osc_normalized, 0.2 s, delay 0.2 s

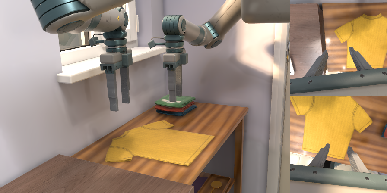R 393 -49 951, 0 -1 -100, 12 -99 1, 61. L 471 203 988, 0 0 -100, 13 -99 0, 73. Base. Camera -99 1024 1285, 48 -83 -27, -87 -49 -5

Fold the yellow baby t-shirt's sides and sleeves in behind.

[-0.097, 0.197, -0.032, 0.006, -0.012, -0.020, 0.28, 0.051, -0.006, -0.076, -0.003, 0.006, -0.045, 0.13, 0.000, 0.000, 0.000]
